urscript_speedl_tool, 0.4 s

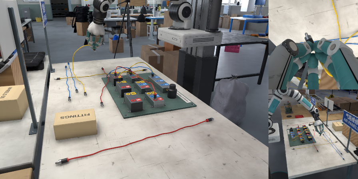R -246 249 1273, -28 92 26, -81 -8 -58, 7, tips 0 -12 147, 12 -4 147, 7 8 147, -7 9 147, -11 -4 148. Base. Camera 437, 0 39 92, 100 0 0

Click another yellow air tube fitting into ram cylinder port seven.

speedl(in_tool([0.259, -0.042, -0.087, -0.16, 0.29, 1.16]), a=5)
rq_move(255)
set_thumb([0.000, 0.000, 0.000])
set_index([0.000, 0.000, 0.000])
set_middle([0.000, 0.000, 0.000])
set_ring([0.000, -0.001, -0.002])
set_little([0.000, 0.000, 0.000])
set_base([0.000, 0.000, 0.000])
